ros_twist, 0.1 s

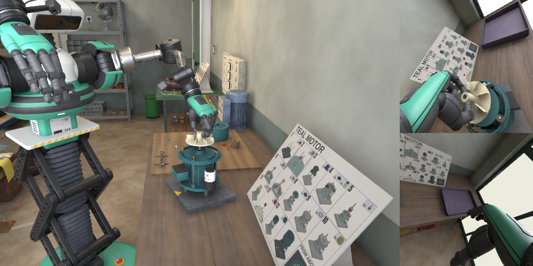R 461 -212 424, 0 0 -100, 100 0 0, 96, tips 15 -12 123, 21 106 124, 4 106 125, -13 107 122, -28 104 102. L 544 206 213, 3 -2 -100, -98 21 -3, 7, tips 17 -31 106, 18 -61 108, 6 -45 63, -10 -42 56, -22 -42 51. Base. Camera 1042 -465 539, -56 75 -35, 80 60 0

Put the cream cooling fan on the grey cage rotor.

right_twist: {linear: {x: 0.000, y: 0.000, z: 0.000}, angular: {x: 0.00, y: 0.00, z: 0.00}}
right_gripper: {position: 0.096}
right_thumb: {thumb_x: 0.000, thumb_y: 0.000, thumb_z: 0.000}
right_index: {index_x: 0.000, index_y: 0.000, index_z: 0.000}
right_middle: {middle_x: 0.000, middle_y: 0.000, middle_z: 0.000}
right_ring: {ring_x: 0.000, ring_y: 0.000, ring_z: 0.000}
right_little: {little_x: 0.000, little_y: 0.000, little_z: 0.000}
left_twist: {linear: {x: 0.002, y: -0.001, z: -0.046}, angular: {x: 0.00, y: 0.00, z: 0.00}}
left_gripper: {position: 0.000}
left_thumb: {thumb_x: 0.000, thumb_y: 0.000, thumb_z: 0.000}
left_index: {index_x: 0.000, index_y: 0.000, index_z: 0.000}
left_middle: {middle_x: 0.000, middle_y: 0.000, middle_z: 0.000}
left_ring: {ring_x: 0.000, ring_y: 0.000, ring_z: 0.000}
left_little: {little_x: 0.000, little_y: 0.000, little_z: 0.000}
cmd_vel: {linear: {x: 0.000, y: 0.000}, angular: {z: 0.00}}
